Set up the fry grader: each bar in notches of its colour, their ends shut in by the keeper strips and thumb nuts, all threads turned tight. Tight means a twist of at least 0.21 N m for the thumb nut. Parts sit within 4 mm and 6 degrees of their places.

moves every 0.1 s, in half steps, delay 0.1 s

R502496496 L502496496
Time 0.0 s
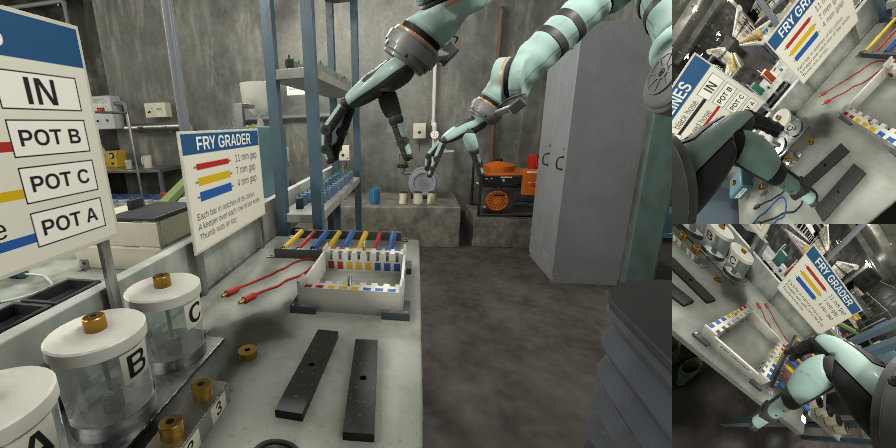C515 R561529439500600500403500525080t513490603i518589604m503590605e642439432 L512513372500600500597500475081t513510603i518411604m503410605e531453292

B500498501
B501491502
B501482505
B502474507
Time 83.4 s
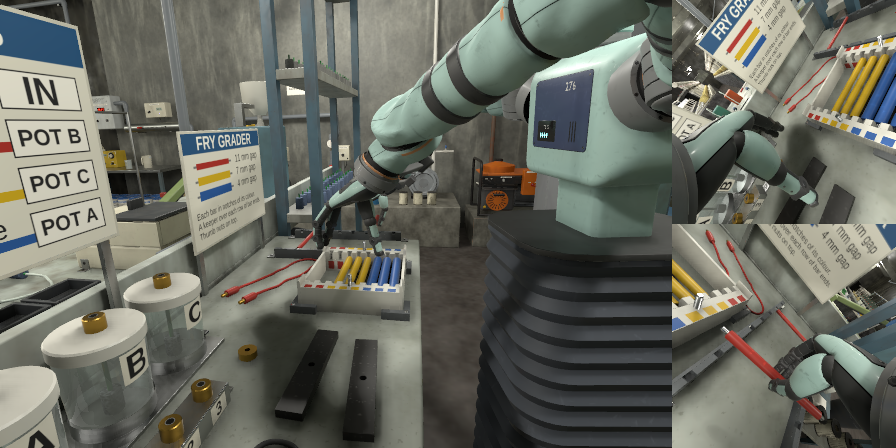C515 R525568495502600499402502521008t513530604i518550606m504551605e575486549 L505549387500600500585500448081t513510603i518411604m503410605e561475316

R455486415498500494500e428502437
R455496415498500494500
R456496417498500494500
R457494416500500496500
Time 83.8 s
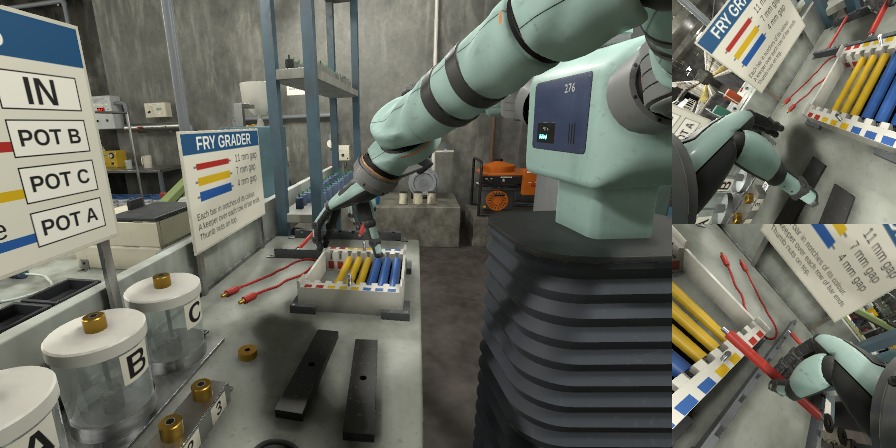C515 R515566477507600499402507521008t513530604i518550606m504551605e560487536 L505549387500600500585500448081t513510603i518411604m503410605e561475316

R457496416500500496500
R455496415497500495500
R456498417497500495500
R456502421500500496500t502506498
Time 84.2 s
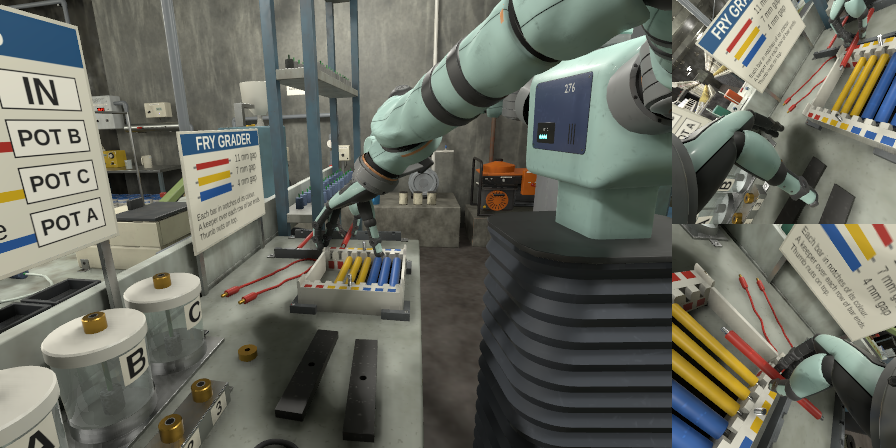C515 R505565458512599498403512521008t513530604i518550606m504551605e549490518 L505549387500600500585500448081t513510603i518411604m503410605e561475316

R458510424500498496500
R470522443498498497500
R487532473497500499500
R497528495
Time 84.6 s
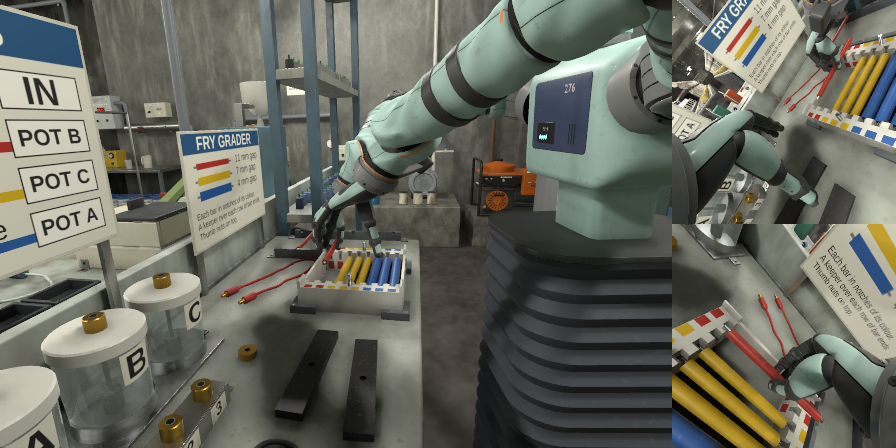C515 R497568441517599498404517520008t514530604i518550606m504551605e543494501 L505549386500600501585500448081t513510603i518411604m503410605e561475316

R500512504
R502502503
hold
R503496501500500500500
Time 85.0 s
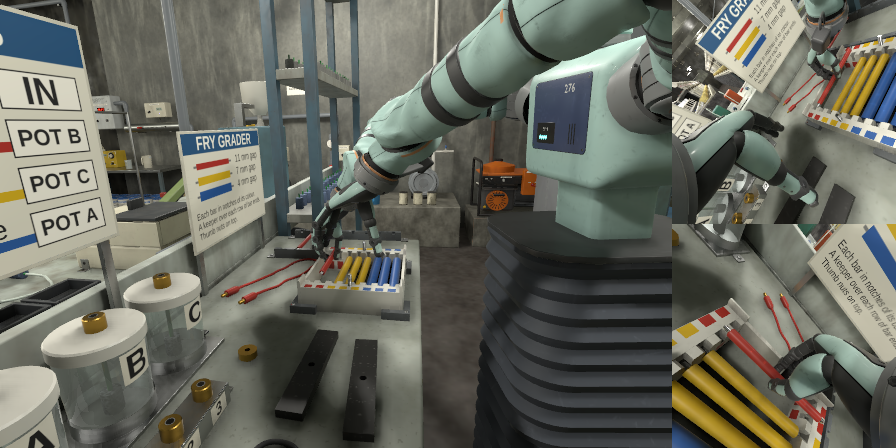C515 R496573440517599497404517520008t514530604i518550606m504551605e543498500 L505549387500600500585500448081t513510603i518411604m503410605e561475316

hold
hold
hold
hold
R503496505t500506499i499495498
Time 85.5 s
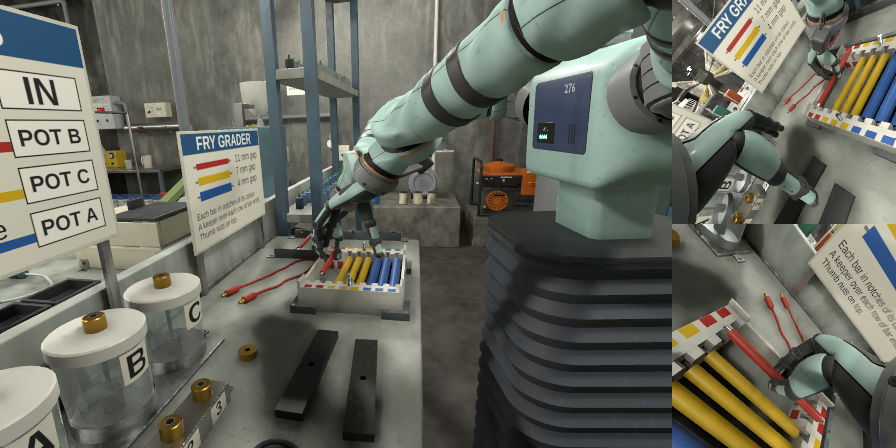C515 R496573440517599497404517520008t514530604i518550606m504551605e543498499 L505549386500600501585500448081t513510603i518411604m503410605e561475316

hold
hold
hold
R503508501
